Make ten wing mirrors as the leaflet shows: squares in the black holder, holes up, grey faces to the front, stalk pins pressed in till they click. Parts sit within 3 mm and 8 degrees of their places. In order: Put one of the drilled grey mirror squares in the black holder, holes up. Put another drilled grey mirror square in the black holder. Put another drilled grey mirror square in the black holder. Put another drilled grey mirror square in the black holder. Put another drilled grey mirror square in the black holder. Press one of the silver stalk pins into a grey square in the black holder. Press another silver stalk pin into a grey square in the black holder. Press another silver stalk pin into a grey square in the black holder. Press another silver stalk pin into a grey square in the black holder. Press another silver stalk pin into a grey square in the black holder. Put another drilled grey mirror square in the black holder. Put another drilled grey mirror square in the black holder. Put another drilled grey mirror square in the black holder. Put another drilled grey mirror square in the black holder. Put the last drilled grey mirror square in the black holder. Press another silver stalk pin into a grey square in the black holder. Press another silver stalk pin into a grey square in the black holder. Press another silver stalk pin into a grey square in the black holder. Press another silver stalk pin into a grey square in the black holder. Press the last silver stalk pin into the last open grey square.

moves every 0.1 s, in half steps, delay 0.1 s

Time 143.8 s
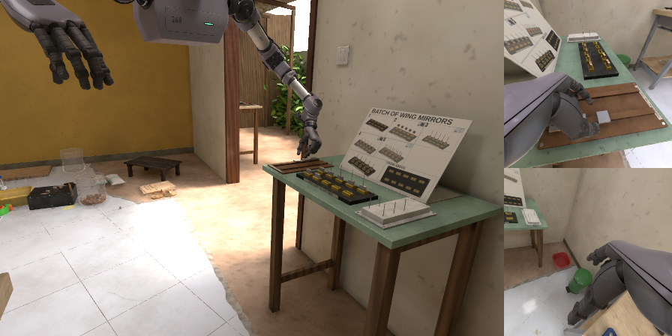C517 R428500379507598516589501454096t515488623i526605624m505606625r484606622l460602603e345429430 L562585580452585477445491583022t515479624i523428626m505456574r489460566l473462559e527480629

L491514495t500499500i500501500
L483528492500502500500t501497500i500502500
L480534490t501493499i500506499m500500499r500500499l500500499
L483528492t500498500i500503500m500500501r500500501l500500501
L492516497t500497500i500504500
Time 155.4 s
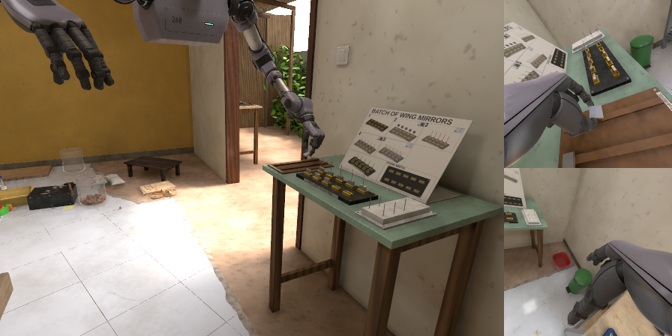C517 R428500379507598516589501453096t515488623i526605624m505606625r484606622l460602603e345429430 L565579562490599494442499582010t515470624i522436625m505456564r488458556l473461552e510484633

L482498415512498469500
L484496407514500463500
L487496402515500461500
L496496401517498462500
L506498404515498464500
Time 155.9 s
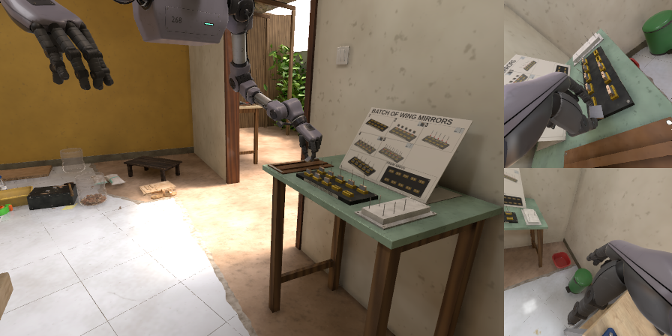C517 R428500379507598516589501453096t515488623i526605624m505606625r484606622l460602603e345429430 L563578541518598505442506581010t515470624i522436625m505455563r488457556l472461551e488505616

L512498403514498463500
L516498404514500463500
L520498402515500464500
L523498402517498462500
L523498402515498461500
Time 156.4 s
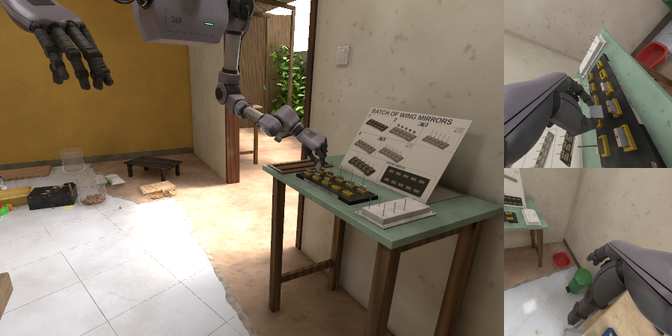C517 R428500379507598516589501453096t515488623i526605624m505606625r484606622l460602603e345429430 L569577514550584521444514581010t515470624i522436625m505455563r488457556l472461551e476519577

L521500405514500463500
L522504406515502464500
L522512413515500464500
L517520432513500467500
L509532462509500472500
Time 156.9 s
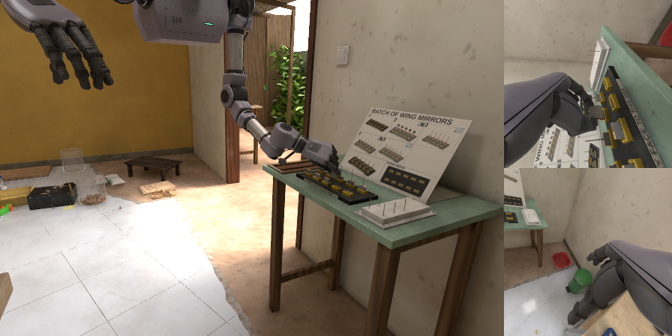C517 R428500379507598516589501453096t515488623i526605624m505606625r484606622l460602603e345429430 L575578493571563531448519583010t515470624i522436625m505455563r488457556l472461551e483520560

L505534484507502481500
L502522497
hold
L502500501498500499500
hold
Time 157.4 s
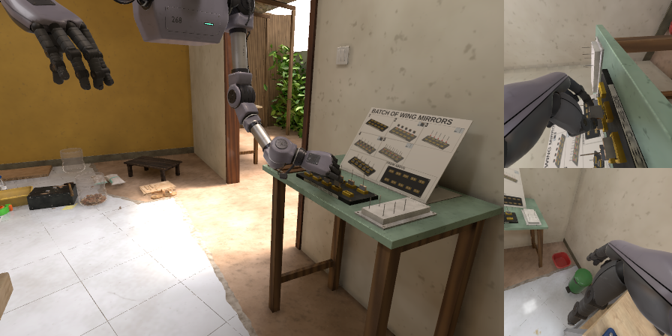C517 R428500379507598516589501454096t515488623i526605624m505606625r484606622l460602603e345429430 L576583489578553533451521584010t515470624i522436625m505455563r488457556l472461551e491519553

L502500501500500500500
hold
hold
L499504502
L497508500
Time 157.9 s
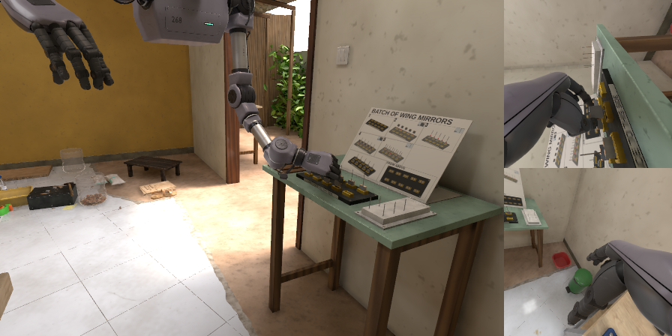C517 R428500379507598516589501453096t515488623i526605624m505606625r484606622l460602603e345429430 L576583489578553533451521584010t515470624i522436625m505455563r488457556l472461551e491519553

L500512500
L500514500
L500514500
L498514499
L500510500
